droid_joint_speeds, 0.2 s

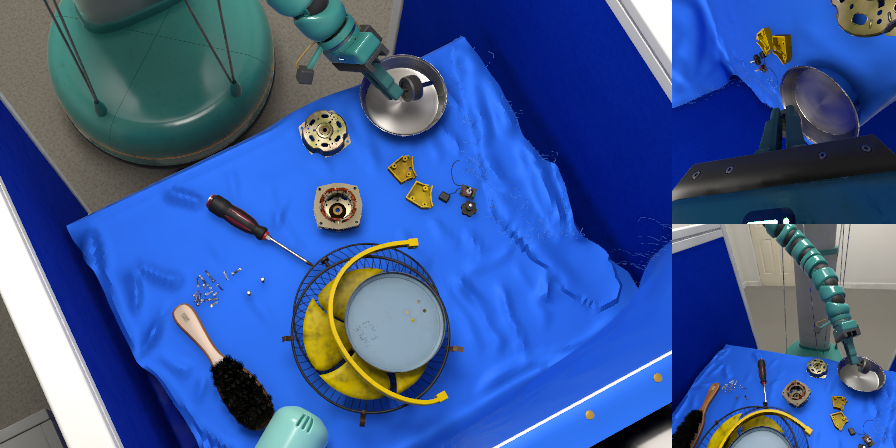R joints -2 5 -24 10 -72 -7 -59, 597 258 93, 70 38 -60, -56 -23 -80, 7. Torso joints 858. Camera 1124 -160 1638, -23 14 -96, 46 89 2

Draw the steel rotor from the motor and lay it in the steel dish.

[-0.45, 0.10, 0.26, -0.04, -0.05, 0.01, 0.75, 1.00, 0.000]
